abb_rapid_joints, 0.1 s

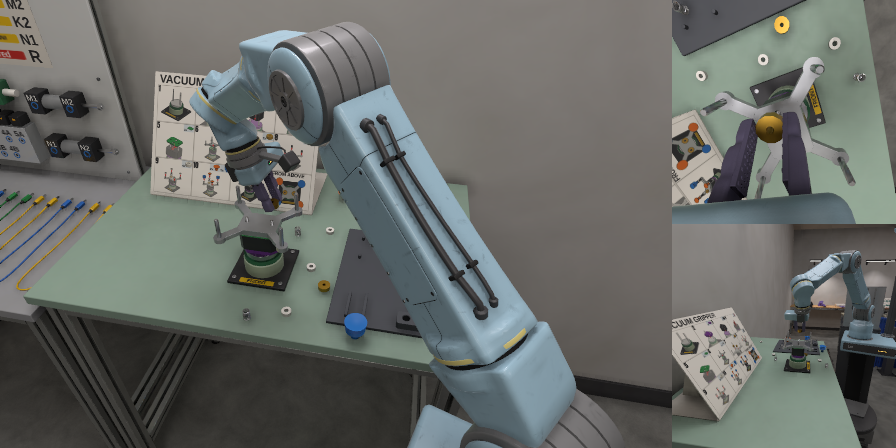R joints 20 44 -8 76 -33 92 -60, 551 -261 179, -34 -5 -94, -15 99 0, 24. Torso joints 561. Base. Camera 149 261 651, 35 -70 -62, -89 -46 2
MoveAbsJ [20.1,44.1,-7.6,75.9,-33.2,91.6,-59.9], vmax, fine, tool0;
g_MoveTo 23.6;
Set_torso [560.7];
Set_base [0.0,0.0,0.0];

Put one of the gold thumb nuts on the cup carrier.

MoveAbsJ [20.2,46.2,-7.3,76.0,-32.1,88.6,-58.3], vmax, fine, tool0;
g_MoveTo 14.4;
